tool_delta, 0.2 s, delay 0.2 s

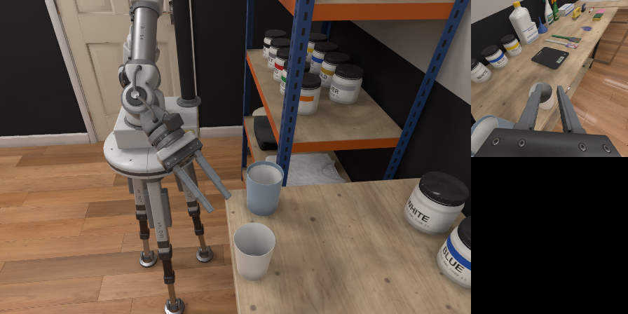R -29 438 427, 63 57 -53, -75 26 -61, 30. Camera 651, 1 61 79, 100 -2 0

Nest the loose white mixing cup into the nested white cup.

R467507562497488476500
